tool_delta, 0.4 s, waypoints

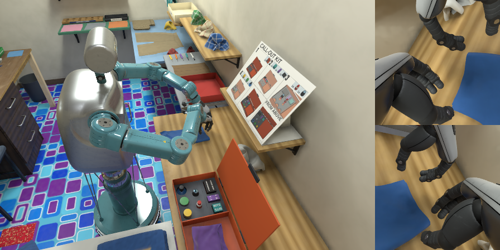R 93 926 992, -6 100 -5, 72 8 69, 35, tips 15 22 124, 21 72 125, 4 73 125. L 86 943 1103, -9 100 2, -96 -9 27, 35, tips 15 -22 124, 21 -72 125, 4 -73 125. Base. Camera 1012, 0 66 75, 100 0 0

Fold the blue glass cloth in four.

R491529536501500505501t500499500i500500500m500499500 L508493526500500500501t500501500i500500500m500501500 B500500500
